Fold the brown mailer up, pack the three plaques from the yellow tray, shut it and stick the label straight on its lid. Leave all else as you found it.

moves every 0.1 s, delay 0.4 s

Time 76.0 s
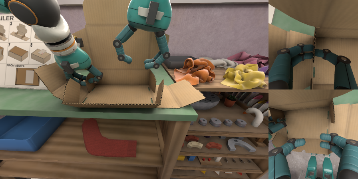C529 R505517321475595517597525500036t500470631i512523631m488523631e593469289 L459538338502586552600499497000t500509628i512494629m488494631e397455281 E500529

R501502499
hold
hold
hold
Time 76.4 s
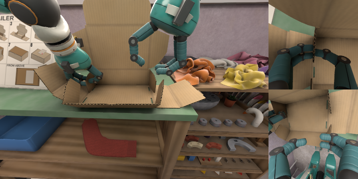C529 R511518315463592513593537500031t500476630i512523631m488523631e603472284 L459538338502586552600499497000t500509628i512494629m488494631e397455281 E500529

R500507500
R499513501
R498513510
R497510519
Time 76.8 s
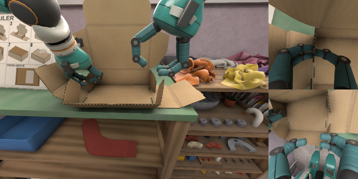C529 R511518314463592512593538500030t500476629i512523631m488523631e603472283 L459538338502586552600499497000t500509628i512494629m488494631e397455281 E500529

R496509523
R495509524
R495512523
R495514522
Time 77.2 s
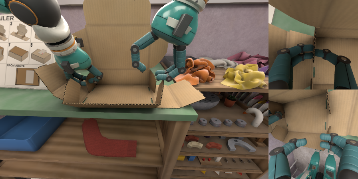C529 R511523318463592512593538500030t500476629i512523631m488523631e602475284 L459538338502586552600499497000t500509628i512494629m488494631e397455281 E500529

R496514518
R497513514
R499510509m500502501
Rm500502502
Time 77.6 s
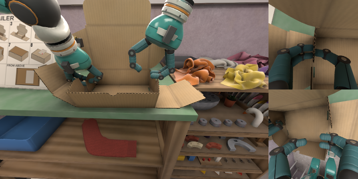C529 R509526327463592512593537500030t500476629i512523631m488522630e598476286 L459538338502586552600499497000t500509628i512494629m488494631e397455281 E500529

hold
hold
R500503500m500503501 L498508497t500490494i500509495m500509494
R499504500 L498507497t500497498i500503498m500503498
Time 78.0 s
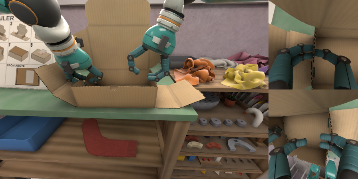C529 R508529332463592512593537500029t500476629i512523631m488522630e594479288 L459538338502586552600499497000t500509628i512494629m488494631e397455281 E500529

R499505500 L499505497t500501500i500499500m500499500
R499506500 L499501497498500500500t500502500i500498500m500498500
R498506500499500501500 L498487497494499499500t500503500i500496501m500497500
R496507500m500503502 L497470497490499497500t500504500i500496500m500496499
R496507500 L496461498489499496500t500513501i500487501m500486500
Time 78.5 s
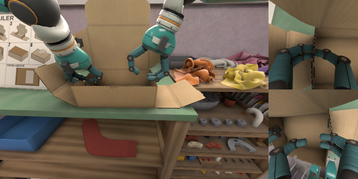C529 R508529332463592513593537500030t500476629i512523630m488523630e594479288 L459538338502586551600499497000t500509628i512494629m488494631e397455281 E500529

R496508500i500502502m500502502 L495461498490499497500t500514502i500487501m500486500e494476489
R496508500 L493463497493500498500t500509502e493479488
R497508500 L489465498496500497500t500502501e489483485
R498508500 L475478499498500496500
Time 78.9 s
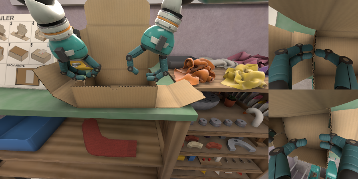C529 R507529332463592513593537499029t500476629i512521629m488523631e593479288 L458530336504590542600496499007t500514628i512490630m488490630e396450279 E500529

Ri500504502 L461492501499500494500t500499499i500499500
Ri500504503 L454502502499500491500
Ri500505503 L453505502499500490500
L454509502500500489500
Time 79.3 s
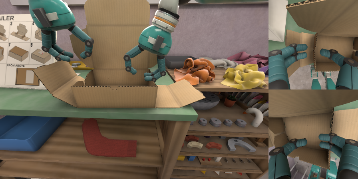C529 R505529332463592513593537499028t500476629i512521630m488523631e592479289 L454514334508593535600492500030t500525630i512478631m488477631e392441273 E500529

Ri500505503 L458513502500500488500
Ri500506503m500502501 L470521502501499490500
L483528502502499493500
R501508500 L490531503502499494500e496510497
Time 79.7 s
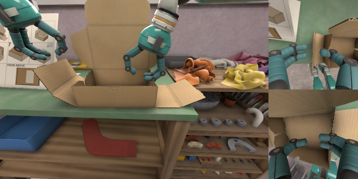C529 R505529332464592513593537499029t500476629i512521630m488523631e592479289 L432515334522592534597477500030t500524629i512477631m488477631e377445257 E500529

L491529502502499494500e498509500
Ri500505502 L494518502
Rm500502500
hold
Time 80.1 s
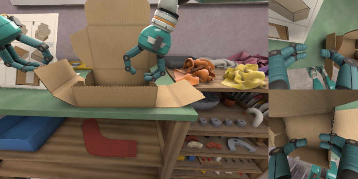C529 R505529332464592513593537499029t500476629i512522631m488523631e592479289 L423524335532588536594466500030t500524629i512477631m488477631e373449252 E500529

hold
hold
hold
L501501500
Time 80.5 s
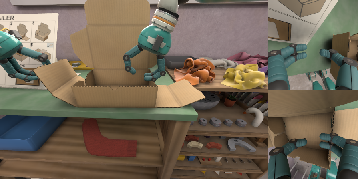C529 R505529332464592513593537499030t500476629i512523631m488523630e592479289 L421530335535586537593462500030t500524629i512477631m488477631e372451251 E500529

Rm500502501
L501501500
hold
Ri500503501
hold
Rm500502502 L508501500501500499500
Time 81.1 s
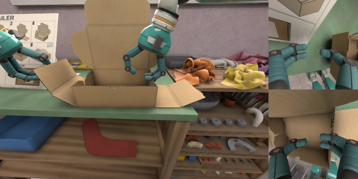C529 R505529332464592513593537499030t500476629i512523631m488523630e592479289 L422530335535586537593462500030t500524629i512477631m488477631e372451251 E500529

L523501499502499499500
L534499498502498499500
L536495499503498499500
L533492501503498499500
L532490502503499500500
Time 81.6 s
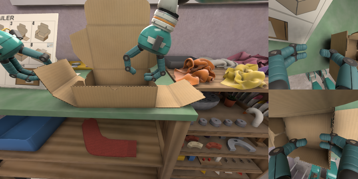C529 R505529332464592513593537499030t500476629i512523631m488523631e592479289 L426530335536585539592462500030t500524629i512477631m488477631e372451252 E500529

L532492503503499500500
L532498503504498499500
Rm500503501 L532504503506497499500t500501501
L533509503507496498500
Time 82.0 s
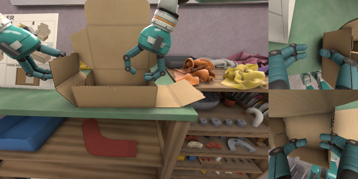C529 R505529332464592513593537499029t500476629i512523631m488523631e592479289 L441527335535583544592461500030t500524629i512477631m488477631e376450257 E500529

L530512503509495498500
L526513504512495499500
L519517503512495502500e509528514
Ri500503501 L508523503510495507500t500504504e510526513
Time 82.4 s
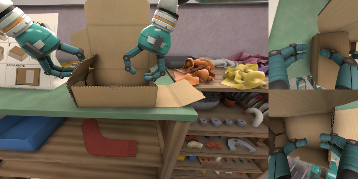C529 R505529332464592513593537499030t500476629i512523631m488523631e592479289 L453527336535579550591460500030t500524629i512477631m488477631e379451262 E500529

L501521503509497511500e512520513
L499518503507498515500
Ri500503502 L498515503506498518500m500503500
Ri500503502 L497511504505498519500t500499500
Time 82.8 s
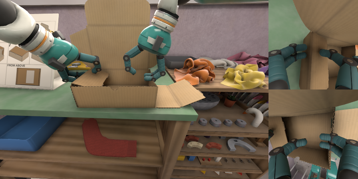C529 R505530332464592513593537500030t500476629i512523631m488523631e591479289 L462532338528569567592462500032t500525630i512477631m488475631e383464270 E500529

Rm500503502 L496509503503499515500t500498499
Lt500497499
Lt500497499m500499500
Ri500503502 Lm500499500
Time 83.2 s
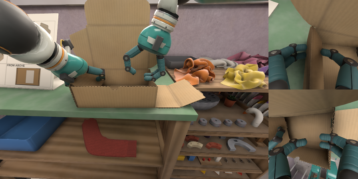C529 R505529332464592513593537499029t500476629i512523630m488523630e591479289 L462537338513567573598481500033t500527631i512477631m488477631e388468275 E500529

Lt500497498
Li500503500m500503500
Ri500503502 L496504502500500504500t500499499i500505500m500505500
L493506504500500509500i500505500m500505500
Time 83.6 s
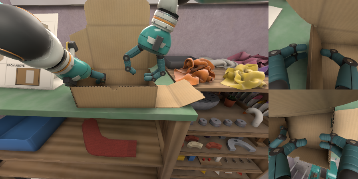C529 R505529332464592513593537499030t500476629i512523630m488523631e591479289 L461539339506567574600491500031t500526631i512477631m488477631e392469278 E500529

L494506504500500508500i500505500m500505500
Li500505500m500505500
Li500505500m500505500
Li500505500m500505500
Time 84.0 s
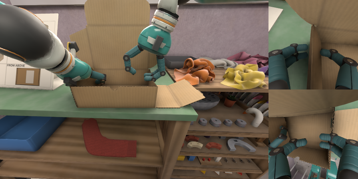C529 R505529332464592513593537499030t500476629i512523631m488523631e591479289 L460539339503567574600495500028t500525630i512481631m488480631e393469278 E500529

Li500505500m500505500
Lt500495499i500501499m500501499
Lt500489496i500505497m500505497
Lt500483493i500509494m500509494
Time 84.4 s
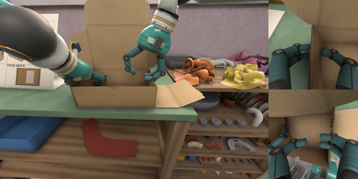C529 R505529332464592513593537500030t500476629i512523631m488523631e591479289 L460539339500568574600500500023t500526630i512486631m488486631e395468280 E500529

L496505503t500482491i500512493m500512493
Lt500482491i500513493m500513493
Li500513493m500513493
Li500513493m500513493
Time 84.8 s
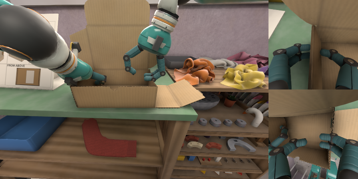C529 R505529332464592513593537500030t500476629i512523631m488523631e591479289 L460539339500568573600500501018t500523630i512488630m488487630e395468280 E500529

Li500513494m500513494
hold
hold
hold
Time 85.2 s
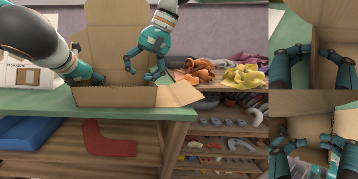C529 R505529332464592513593537500029t500476629i512523631m488523631e591479289 L459540339499568573600501501013t500519630i512489630m488489630e395468280 E500529

hold
hold
L500505502502501502500t500489493i500508496m500508496
Rm500504501 L500506502502501505500t500492495i500505498m500505498
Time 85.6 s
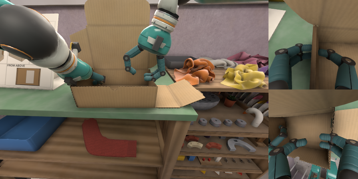C529 R505529332464592513593537500029t500476629i512523631m488523631e591479289 L459540340499568573600501501012t500519630i512491630m488490630e395468280 E500529

L501511501502501504500t500494496i500504499m500503499
R501506500 L501516501t500496497i500503499m500502499
R505494501499499501500m500503501 L500520501t500497498i500503499
R512483501498499500500i500502501 L500523501t500499499i500502499m500502499
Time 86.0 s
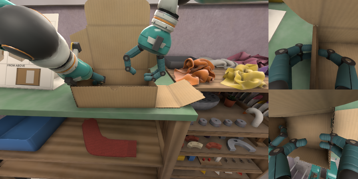C529 R505529332464592513593537500030t500476629i512523631m488523631e592479289 L459540340497568573600504501011t500519630i512490630m488491630e396468281 E500529

R529484502497498498500i500499500m500501501 L500523501m500501500
R546497501495498496500i500498498m500498499 L499523501t500501501i500502500
R554504501494498495500m500497499
R554505501494498494500i500499499
